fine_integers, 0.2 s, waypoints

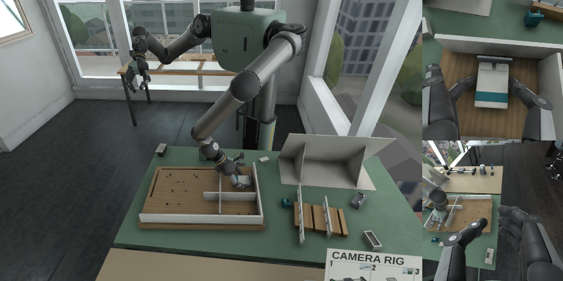R 522 -250 418, 61 60 -52, 70 -71 0, 19, tips 0 -19 145, 23 18 147, 0 18 147, -23 17 147. L 386 246 47, -38 45 -80, 77 64 0, 54, tips 0 37 145, 23 -94 137, 0 -35 147, -23 -102 129. Base. Camera 1057 698 868, -59 -55 -59, -67 74 -3
52151,-24965,41782,-22775,-9319,-12712,1864,0,-1882,14476,2303,1778,14687,0,1751,14655,-2303,1715,14650,38558,24573,4734,-10771,-23013,-3515,5419,0,3673,14477,2303,-9380,13664,0,-3516,14655,-2303,-10244,12933,0,0,0

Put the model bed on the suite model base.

52137,-24977,41782,-22786,-9334,-12711,1867,0,-1881,14484,2303,1795,14691,0,1757,14650,-2303,1674,14647,38521,24579,4720,-10774,-23011,-3509,6397,0,4374,14477,2303,-9709,13436,0,-4122,14655,-2303,-10237,12940,0,-7,1
